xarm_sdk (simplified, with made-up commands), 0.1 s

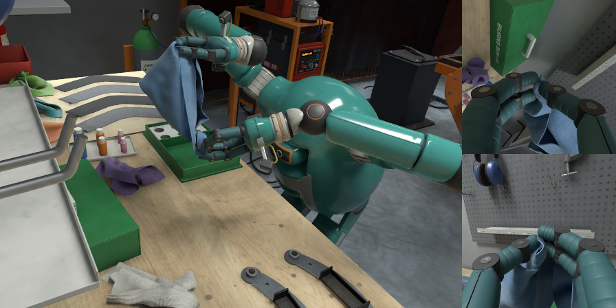R 569 41 434, 97 18 16, 19 -98 0, 0, tips 0 -6 143, 12 7 145, -12 8 145. L 572 133 254, 77 -53 -35, 56 31 77, 0, tips 0 6 143, 12 -9 146, -12 -9 145. Base. Camera 978 697 654, -56 -66 -51, -79 61 7
right.set_servo_cartesian([569.3, 40.5, 433.9, 0.3, -80.6, -169.5])
right.set_gripper_position(0)
right.move_thumb(0.0, -6.1, 143.4)
right.move_index(11.5, 6.6, 144.9)
right.move_middle(-11.5, 7.5, 145.3)
left.set_servo_cartesian([571.5, 132.6, 253.5, 114.4, 32.6, 69.1])
left.set_gripper_position(0)
left.move_thumb(0.0, 5.7, 143.3)
left.move_index(11.5, -9.1, 145.7)
left.move_middle(-11.5, -8.6, 144.8)
base.move(0.0, 0.0, 0.0)

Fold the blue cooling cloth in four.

right.set_servo_cartesian([569.5, 40.7, 433.6, 0.1, -80.7, -169.4])
right.move_thumb(0.0, 1.6, 140.0)
right.move_index(11.5, 0.2, 142.2)
right.move_middle(-11.5, 1.6, 142.6)
left.set_servo_cartesian([571.4, 132.5, 253.5, 114.4, 32.6, 69.1])
left.move_thumb(0.0, -2.2, 139.5)
left.move_index(11.5, -2.0, 142.8)
left.move_middle(-11.5, -3.0, 143.1)
